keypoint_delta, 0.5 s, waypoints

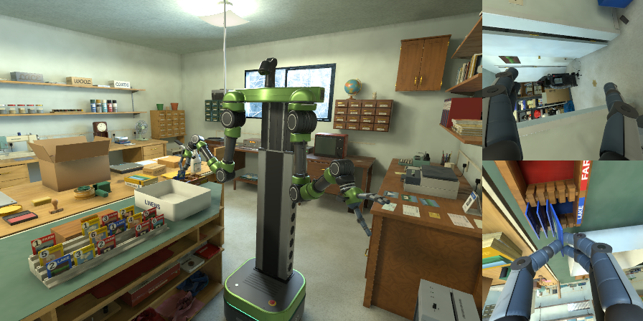R -413 454 1736, -19 88 -43, 83 -8 -55, 0, tips 0 -8 144, 12 7 147, -12 6 147. L 488 391 840, 32 31 -89, -10 95 29, 126, tips 0 75 145, 12 -74 147, -12 -74 147. Base. Camera 587, 0 22 98, 100 -1 0

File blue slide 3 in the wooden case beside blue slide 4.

R497496503507498490508496491t500507497i500492497m500493496 L500500500501500501501501499 B500500500
